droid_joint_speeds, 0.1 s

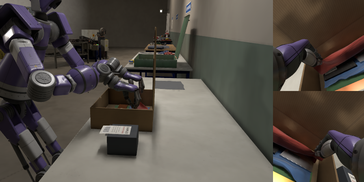R joints 61 37 -60 107 5 -68 64, 565 -113 900, 30 0 -96, 96 0 30, 0, tips 14 37 125, 22 48 125, 4 48 125, -13 47 122. L joints 43 22 -33 107 -2 -69 39, 565 115 900, 30 0 -95, -95 0 -30, 0, tips 14 -38 125, 22 -49 125, 4 -49 126, -13 -47 121. Torso joints 467. Base. Camera 673 -1183 1251, -9 96 -25, 100 10 1

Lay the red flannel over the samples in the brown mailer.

[-0.08, 0.03, -0.06, 0.04, 0.07, -0.06, 0.03, 1.00, 0.000, 0.000, 0.000, 0.000, 0.000, 0.000, 0.000, 0.000, 0.000, 0.000, 0.000, 0.000, -0.14, 0.03, -0.02, 0.06, 0.01, -0.03, 0.03, 1.00, 0.000, 0.000, 0.000, 0.000, 0.000, 0.000, 0.000, 0.000, 0.000, 0.000, 0.000, 0.000, -0.001, 0.000, 0.000, 0.00]
